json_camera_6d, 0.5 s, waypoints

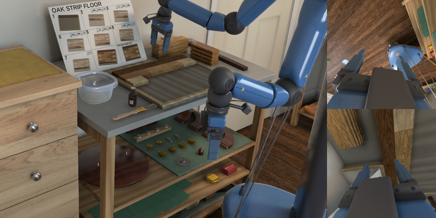R -20 -295 2176, -14 84 52, 65 48 -59, 74. L 149 116 1430, -7 89 45, 7 -45 89, 94. Base. Camera 1626, 7 -89 -45
{"right": {"position": [-0.020, -0.295, 2.176], "rotation": [0.748, -0.251, 0.614, 0.648, 0.476, -0.595], "gripper": 0.074}, "left": {"position": [0.149, 0.116, 1.430], "rotation": [-0.995, -0.092, 0.027, 0.066, -0.447, 0.892], "gripper": 0.094}, "base": [0.000, 0.000, 0.000]}

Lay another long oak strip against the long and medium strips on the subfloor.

{"right": {"position": [0.034, -0.374, 2.326], "rotation": [0.752, -0.250, 0.610, 0.656, 0.384, -0.650], "gripper": 0.074}, "left": {"position": [0.149, 0.116, 1.430], "rotation": [-0.995, -0.092, 0.027, 0.066, -0.446, 0.892], "gripper": 0.094}, "base": [0.000, 0.000, 0.000]}
